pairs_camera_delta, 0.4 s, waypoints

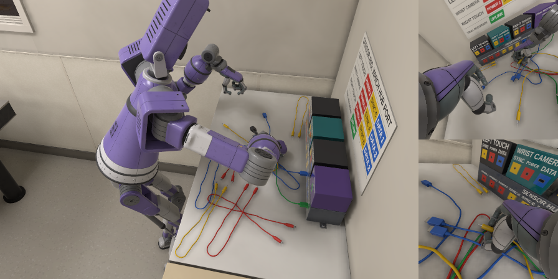R 284 65 1425, -8 47 88, 95 -23 21, 10, tips 17 29 106, 18 65 108, 7 43 74, -10 40 66. L 118 -207 1473, 7 83 56, -98 -4 18, 14, tips 17 -26 107, 17 -68 108, 6 -43 74, -10 -40 66. Base. Camera 1041, -3 -72 -69

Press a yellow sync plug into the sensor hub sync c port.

R: position x=+0 y=+0 z=+0 grip=-3 thumb thumb_x=+0 thumb_y=+3 thumb_z=+0 index index_x=+0 index_y=-4 index_z=+0 middle middle_x=-1 middle_y=+0 middle_z=+0 ring ring_x=+0 ring_y=+0 ring_z=+0 | L: position x=+0 y=+0 z=+0 grip=-1 thumb thumb_x=+0 thumb_y=+0 thumb_z=-1 middle middle_x=+0 middle_y=+0 middle_z=-1 ring ring_x=-1 ring_y=+0 ring_z=+0 | base forward=+0 left=+0 turn_left=+0.0
